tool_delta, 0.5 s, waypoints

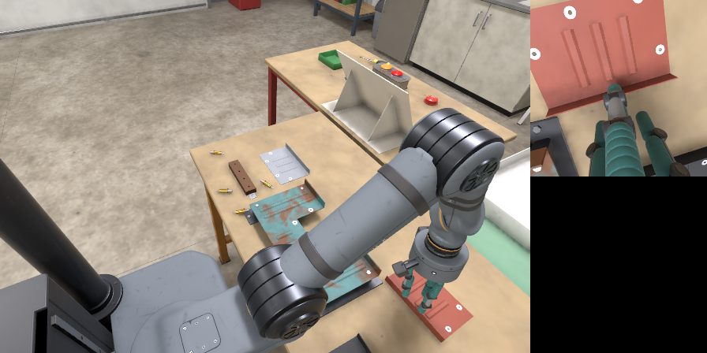R 372 733 309, 7 99 -12, 86 -12 -50, 40. Base. Camera 802, 0 71 71, 100 1 0

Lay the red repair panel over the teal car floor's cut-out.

R501497518500500500494
